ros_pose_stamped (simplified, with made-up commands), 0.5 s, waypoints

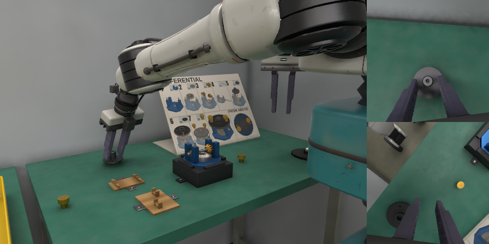R 440 -200 183, 0 0 -100, 84 54 0, 32. L 736 247 38, 42 12 -90, 28 -96 0, 42. Base. Camera -154 526 351, 83 -51 -23, -53 -85 -1
right_pose: {position: {x: 0.4403, y: -0.1999, z: 0.1827}, orientation: {x: 0.479, y: 0.878, z: -0.001, w: 0.002}}
right_gripper: {position: 0.0317}
left_pose: {position: {x: 0.7365, y: 0.2472, z: 0.0382}, orientation: {x: -0.965, y: -0.140, z: -0.221, w: 0.030}}
left_gripper: {position: 0.0421}
base: {forward: 0.0000, left: 0.0000, turn_left: 0.000}

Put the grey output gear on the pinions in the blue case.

right_pose: {position: {x: 0.4402, y: -0.1998, z: 0.1828}, orientation: {x: 0.479, y: 0.878, z: -0.001, w: 0.002}}
left_pose: {position: {x: 0.7374, y: 0.2475, z: 0.0362}, orientation: {x: -0.965, y: -0.136, z: -0.222, w: 0.029}}
left_gripper: {position: 0.0021}
